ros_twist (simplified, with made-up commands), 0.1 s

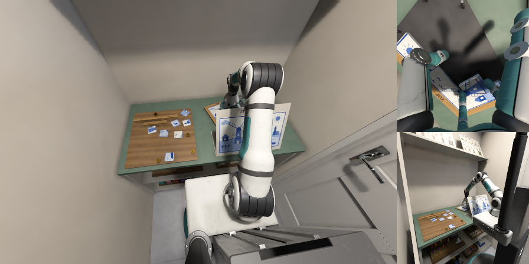R 673 -154 55, 3 -12 -99, -30 95 -12, 96, tips 0 -56 147, 113 -37 129, 33 45 146, -33 45 147, -113 -37 129. Base. Head -8 56. Camera 14 176 778, 55 -8 -83, -13 -99 0

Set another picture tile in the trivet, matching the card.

twist: {linear: {x: 0.007, y: 0.010, z: -0.061}, angular: {x: 0.00, y: 0.00, z: 0.00}}
gripper: {position: 0.080}
thumb: {thumb_x: 0.000, thumb_y: 0.000, thumb_z: 0.000}
index: {index_x: 0.000, index_y: 0.000, index_z: 0.000}
middle: {middle_x: -0.014, middle_y: -0.006, middle_z: -0.001}
ring: {ring_x: 0.000, ring_y: 0.000, ring_z: 0.000}
little: {little_x: 0.000, little_y: 0.000, little_z: 0.000}
cmd_vel: {linear: {x: 0.000, y: 0.000}, angular: {z: 0.00}}
head: {pan: 0.00, tilt: 0.00}
